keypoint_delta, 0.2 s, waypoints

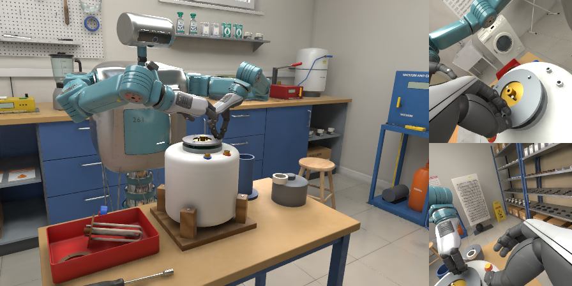R -34 153 839, 20 57 80, 97 0 -24, 36, tips 15 21 124, 24 72 125, 6 72 125. L 23 230 976, 0 100 0, 81 0 59, 0, tips 16 -38 124, 25 -55 125, 7 -51 125. Base. Camera 1243, 1 26 97, 100 -3 0

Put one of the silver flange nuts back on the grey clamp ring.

R499500500507500499498500500t500500500i500500500m500500500 L501503500502499485495499514t500493498i498505498m500502498 B500500500
